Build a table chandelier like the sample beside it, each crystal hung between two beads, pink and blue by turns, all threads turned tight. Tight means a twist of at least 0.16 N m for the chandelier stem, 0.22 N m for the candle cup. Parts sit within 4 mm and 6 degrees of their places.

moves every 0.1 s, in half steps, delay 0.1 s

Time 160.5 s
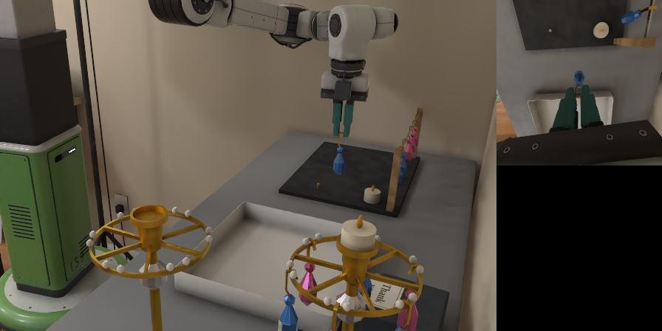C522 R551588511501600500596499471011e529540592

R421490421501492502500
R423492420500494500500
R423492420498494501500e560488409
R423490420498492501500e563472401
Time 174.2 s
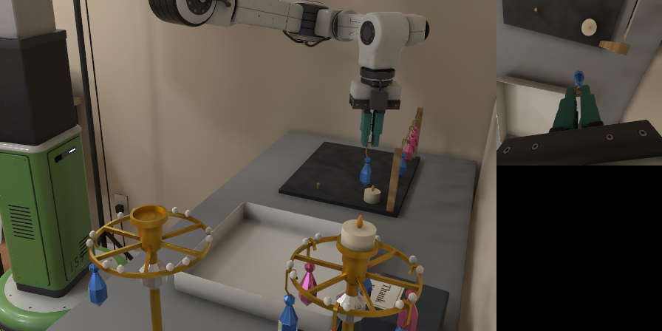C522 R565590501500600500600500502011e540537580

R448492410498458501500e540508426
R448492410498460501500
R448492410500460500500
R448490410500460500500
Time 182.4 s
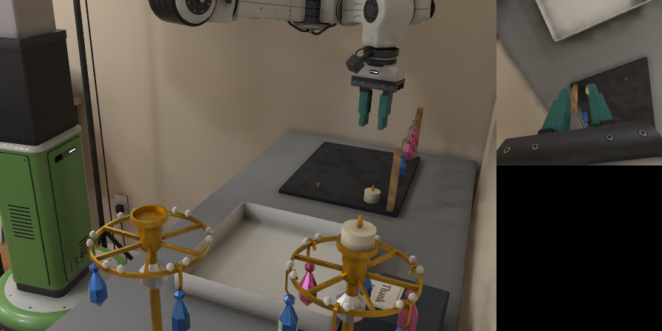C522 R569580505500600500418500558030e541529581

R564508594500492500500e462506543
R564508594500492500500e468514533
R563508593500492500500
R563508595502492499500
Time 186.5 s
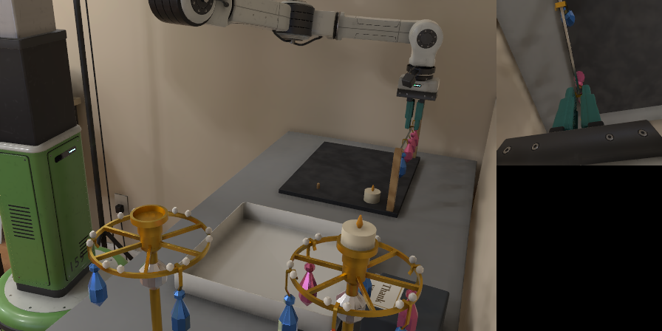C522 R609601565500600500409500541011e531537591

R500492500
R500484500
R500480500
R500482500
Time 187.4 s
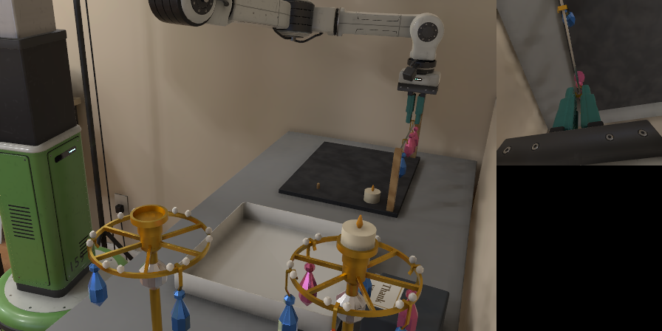C522 R609597565500600500409500541011e531535591

R448482514500504500500e459492540
R434476490500514500500e454490543
R431476450498526501500e468494528
R436482422498536501500e485496514
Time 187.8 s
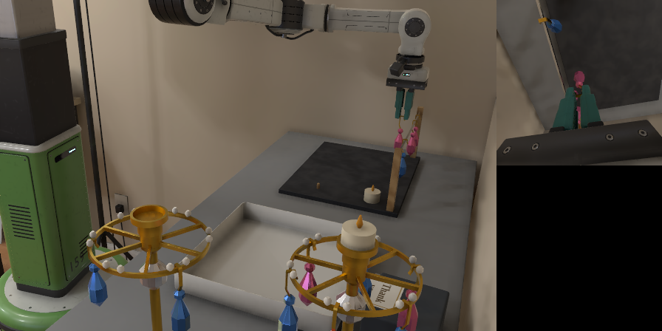C522 R601594566501600500411500545011e524534598

R440486410500540500500
R444492403501540502500
R445490402499540503500
R445492402498540501500e519500484
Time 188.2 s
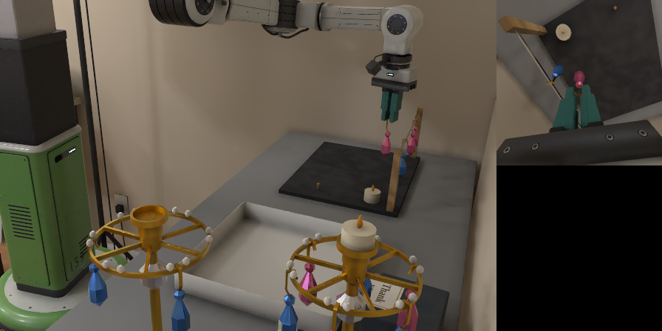C522 R588591548501600500426500567011e523534599

R445492402500540500500
R446492404500540500500
R446492404498540501500
R445490405498540501500e540496461
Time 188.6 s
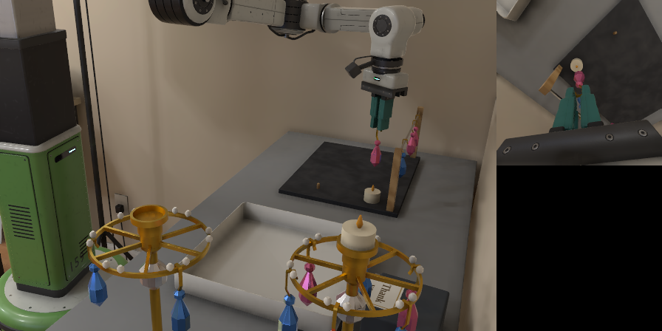C522 R577590527501600500449500586011e528534594

R444490403500540500500e546492452
R445492405500540500500e548494447
R447492406500540500500e550496439
R447490406500540500500e550498431
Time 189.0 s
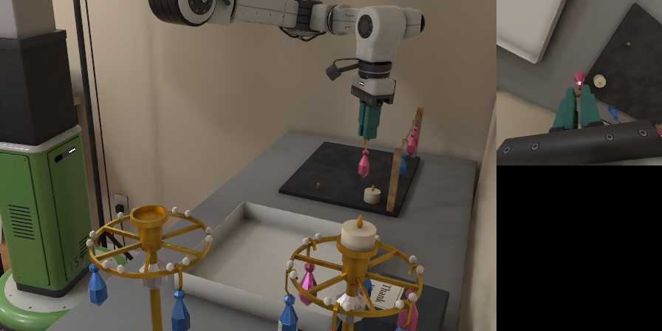C522 R565588507500600500476500597011e537534585

R446490404500538500500e550496427
R445492405498538501500
R445492405498540501500
R445492405500540500500
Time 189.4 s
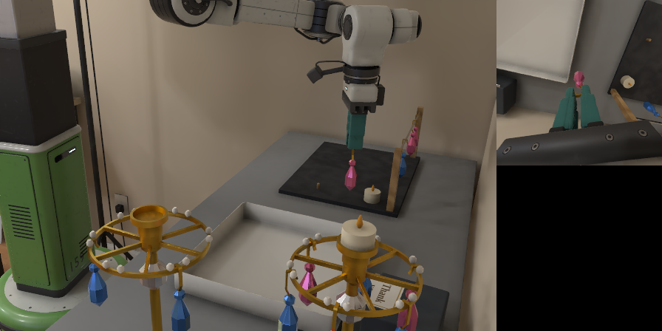C522 R554586487500600500504500600011e548533569

R445492405500540500500e538492394
R446492404500540500500e532490393
R446490404498540501500e525490393
R446490404498540501500e518490388
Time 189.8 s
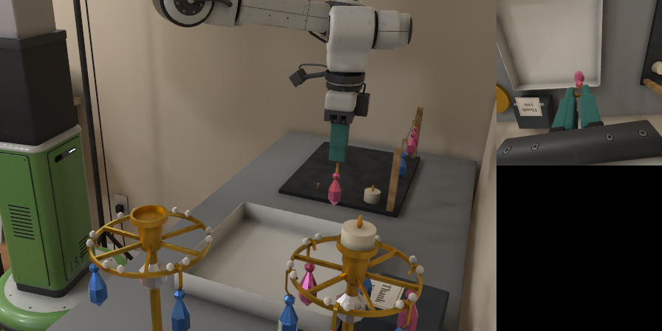C522 R542585467500600500534500594011e556532548

R446492404500540500500
R445492405500538500500
R445490405500538500500
R445490405497540499500e489488390
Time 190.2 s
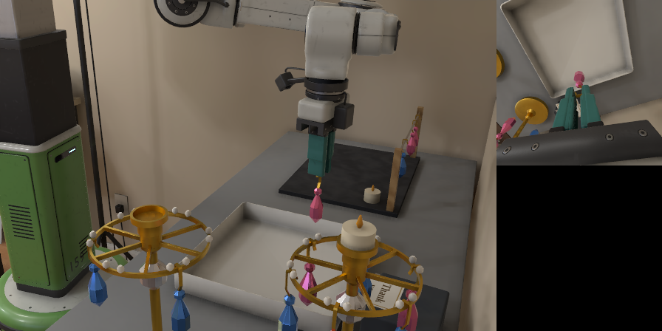C522 R531583446500600500559500581011e559530524

R445492405497540499500e482484390
R446492407500540500500e476490396
R447492406500540500500e468488394
R446492404500540500500
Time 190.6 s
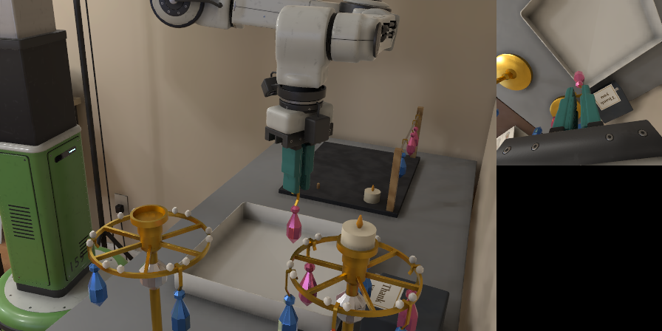C522 R519581426500600500580500560011e555528500

R446492404497540499500
R445490405497540499500
R444490408498538501500e445488409
R436492422500538500500e446484420
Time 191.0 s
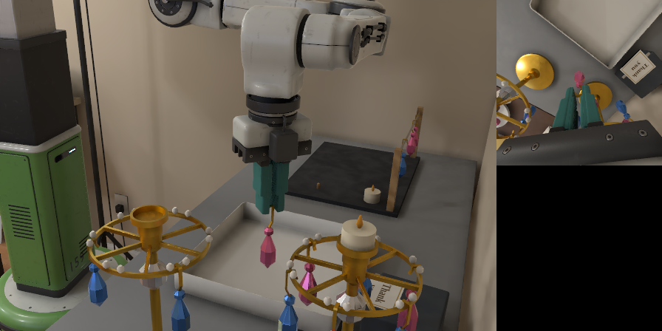C522 R508579406500600500594500534011e546526479

R431494441499536498500
R453498467497524499500
hold
R500500500
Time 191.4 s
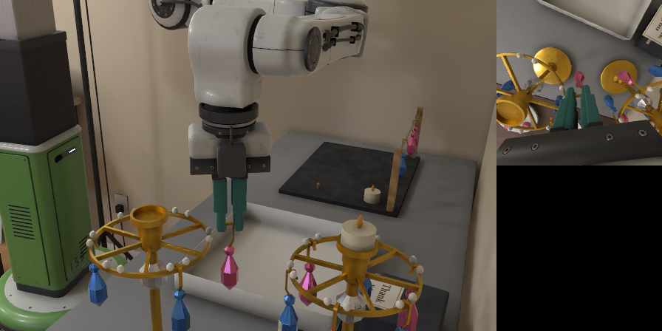C522 R495578393501600500599499510011e536524465

hold
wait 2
R501500502
hold
R501500502
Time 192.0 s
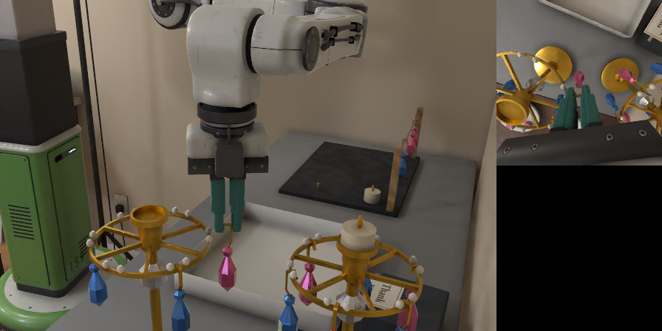C522 R495578393500600499599500510011e536524465

hold
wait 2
R491500501
R484500500
R481498499502502499500e489492490
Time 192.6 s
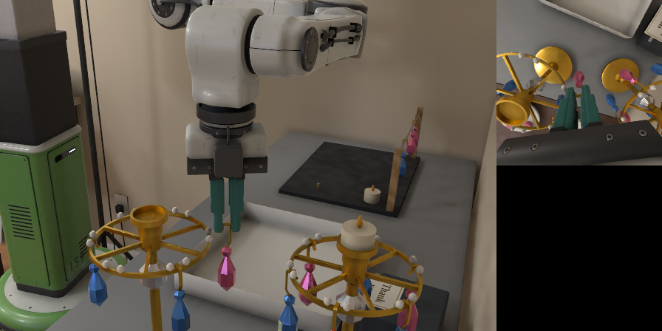C522 R495579393500600499599500510011e536524465

R481498499e488494488
R480500498e493494492
R481504499
R488504500
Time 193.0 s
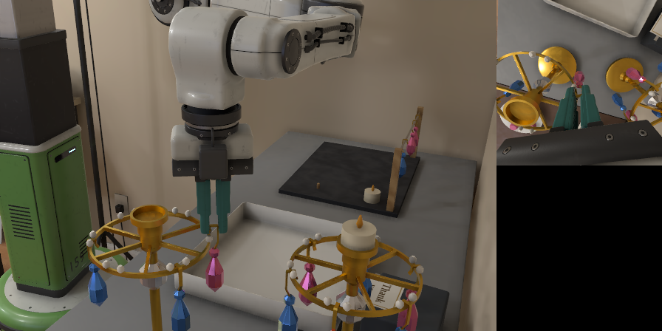C522 R491579393501600500600500510011e534523463

R496512500
R500520500
R500520500
hold
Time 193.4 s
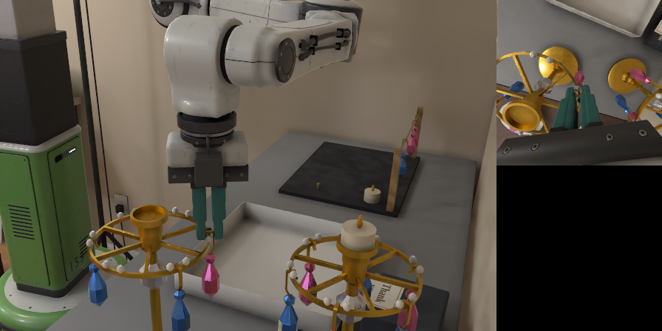C522 R490582393501600500600499510011e534525462

hold
hold
R500500500
hold
R500500500500500500515
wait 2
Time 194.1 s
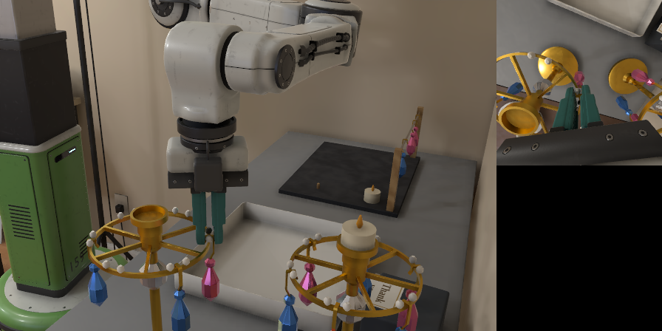C522 R490583393500600500600500509011e534526462

hold
hold
hold
R500482500
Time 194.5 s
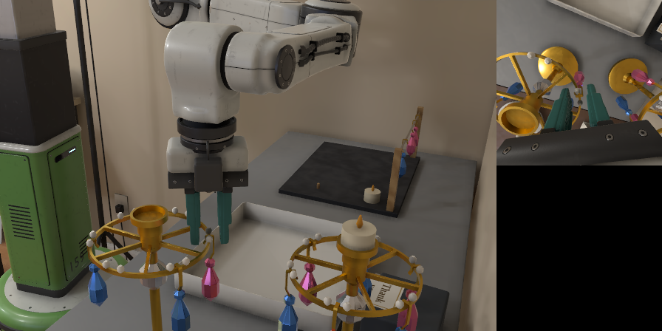C522 R490583393500600500600500509026e534526462

R500450500
R507428512500500500504
R519430533500502500500
R537452555500504500500e542474547
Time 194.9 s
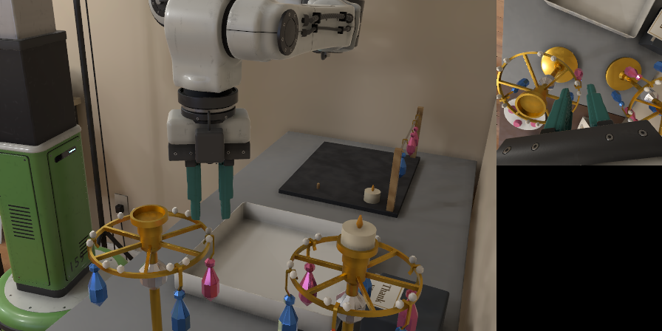C522 R492571396500600500600500509026e536520465

R552482576501506502500e557490571
R560502590503506501500e562502586
R563510595502508499500e560510595
R563508595500508500500e554508600
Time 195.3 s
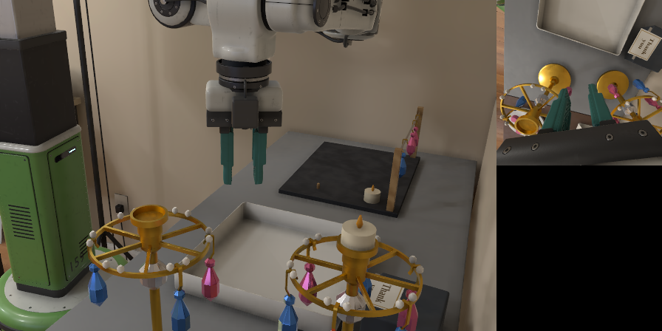C522 R503569413500600500600500504030e548519482

R563508595500506500500
R563508595500506500500
R562508594502508499500
R564508594503508501500e525508610
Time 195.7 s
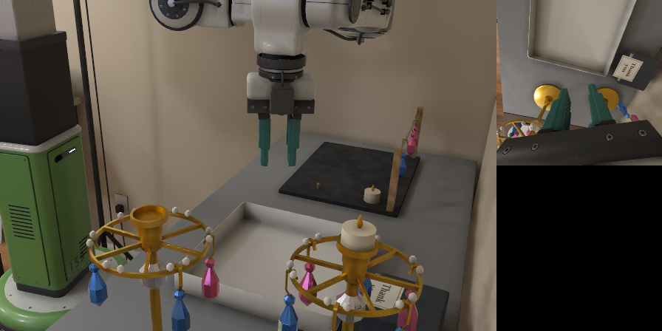C522 R515571431500600499600500500030e556521499

R562508594503506501500e519506616
R563508595500506500500e511508621
R562508594500508500500e501512617
R563510593502508499500e495512619
